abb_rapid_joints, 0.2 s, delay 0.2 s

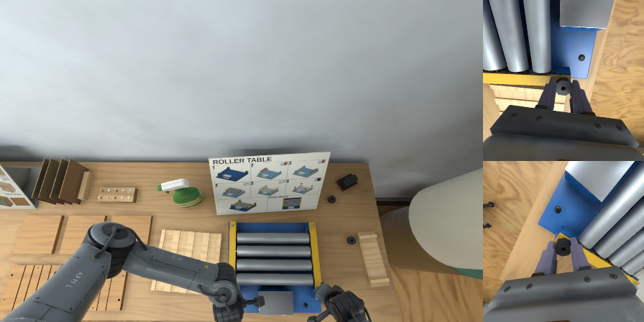R joints -52 12 -1 110 -12 -57 66, 82 -275 88, 0 0 -100, 71 70 0, 29. L joints 36 13 -118 96 -51 -57 -111, 82 34 89, 0 0 -100, -99 14 0, 29. Torso joints 754. Base. Head 0 69. Camera 216 0 1011, 36 0 -93, 0 -100 0
T_ROB_R: MoveAbsJ [-52.0,12.2,-1.0,109.9,-12.0,-56.6,65.9], vmax, fine, tool0;
T_ROB_R: g_MoveTo 28.9;
T_ROB_L: MoveAbsJ [35.6,12.6,-118.4,96.3,-51.3,-56.7,-111.1], vmax, fine, tool0;
T_ROB_L: g_MoveTo 28.9;
Set_torso [753.6];
Set_base [0.0,0.0,0.0];
Set_head [0.1,68.7];

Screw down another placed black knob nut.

T_ROB_R: MoveAbsJ [-51.1,-8.1,10.7,110.2,-6.2,-58.5,85.3], vmax, fine, tool0;
T_ROB_R: g_MoveTo 39.9;
T_ROB_L: MoveAbsJ [47.0,1.5,-134.5,96.8,-49.2,-47.7,-144.0], vmax, fine, tool0;
T_ROB_L: g_MoveTo 19.2;
